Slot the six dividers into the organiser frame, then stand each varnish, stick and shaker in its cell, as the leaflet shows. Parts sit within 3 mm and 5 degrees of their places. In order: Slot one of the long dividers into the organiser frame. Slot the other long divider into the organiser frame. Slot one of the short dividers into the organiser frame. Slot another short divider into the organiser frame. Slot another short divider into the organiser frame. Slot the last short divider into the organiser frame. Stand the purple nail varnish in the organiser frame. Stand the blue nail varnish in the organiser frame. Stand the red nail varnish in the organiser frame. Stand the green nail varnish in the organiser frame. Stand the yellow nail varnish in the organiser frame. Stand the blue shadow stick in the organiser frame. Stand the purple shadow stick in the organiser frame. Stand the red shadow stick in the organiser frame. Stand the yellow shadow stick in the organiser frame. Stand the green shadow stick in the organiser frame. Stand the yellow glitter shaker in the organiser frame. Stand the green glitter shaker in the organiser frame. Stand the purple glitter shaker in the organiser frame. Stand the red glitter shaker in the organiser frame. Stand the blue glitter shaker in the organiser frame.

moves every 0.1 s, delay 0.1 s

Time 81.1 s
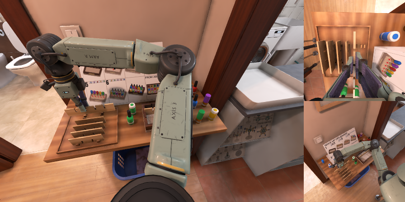C545 R431592332500600500481499598004e519543322

R547480500
R550486500
R551490500
R551492500
R552493500
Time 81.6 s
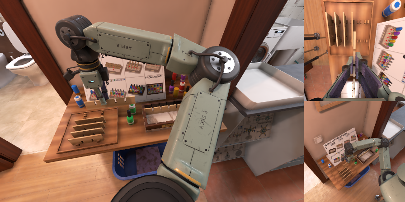C545 R456583332499600501481499598004e541541313

R552493500
R552492500
R552492500
R553493500
R552495500e531498463
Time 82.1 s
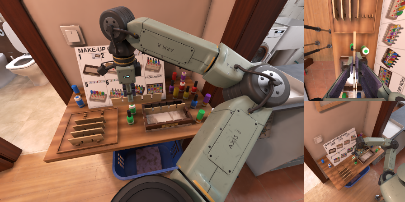C545 R484579331499600501481499598004e562546300

R552500500e530496459
R550506500500501499500e527496457
R544519501e523505464
R533530500
R520533500
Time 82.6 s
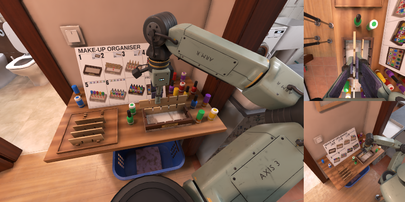C544 R510584331500600500482500598004e577547279

R508527500
R503519500
R501512500
hold
hold
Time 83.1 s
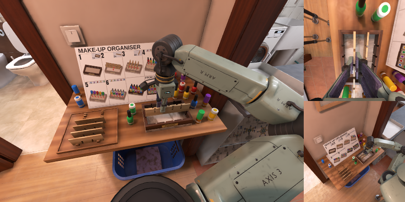C545 R513595331500600500482500598004e582554276

R500500500
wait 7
R499501500500499499500
R499503499
R499503499
hold
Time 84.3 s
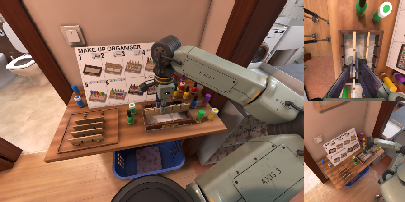C545 R513596331501600500481500598004e582555276

hold
R500503500
R500505500
R500504500
R500502500
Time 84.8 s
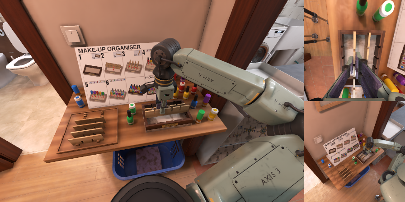C545 R513597331501600500481500598004e582555276

hold
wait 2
R501500500
hold
R501500500
hold
